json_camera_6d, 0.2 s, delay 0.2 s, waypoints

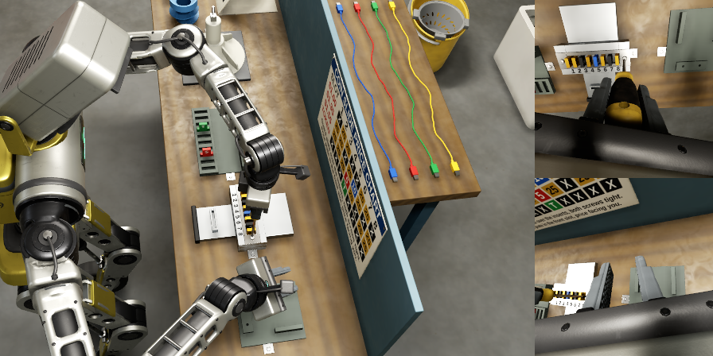R 42 212 1228, 56 -2 83, 36 90 -23, 30. L -22 62 1310, -8 53 85, -12 84 -53, 33. Base. Camera 2166, 8 -53 -85
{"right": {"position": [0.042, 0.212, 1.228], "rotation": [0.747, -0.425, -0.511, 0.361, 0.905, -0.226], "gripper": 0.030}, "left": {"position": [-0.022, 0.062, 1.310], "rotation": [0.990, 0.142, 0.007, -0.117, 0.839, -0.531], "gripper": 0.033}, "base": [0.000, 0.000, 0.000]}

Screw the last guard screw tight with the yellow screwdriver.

{"right": {"position": [0.042, 0.212, 1.228], "rotation": [0.747, -0.428, -0.509, 0.364, 0.904, -0.225], "gripper": 0.030}, "left": {"position": [-0.023, 0.061, 1.309], "rotation": [0.922, -0.282, 0.264, 0.378, 0.802, -0.463], "gripper": 0.000}, "base": [0.000, 0.000, 0.000]}
